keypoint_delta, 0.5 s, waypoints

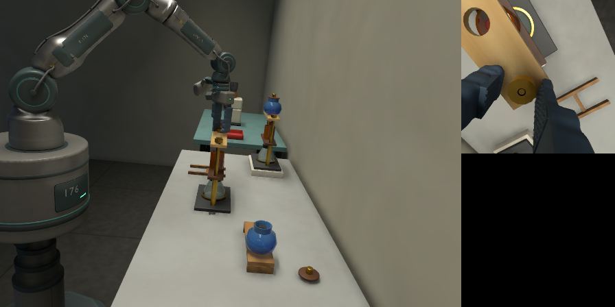R -23 297 1314, 0 100 0, -66 0 75, 38. Base. Camera 557, 3 29 96, 100 -10 0

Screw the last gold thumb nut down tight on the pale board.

R496500482516501561482500439 B500500500
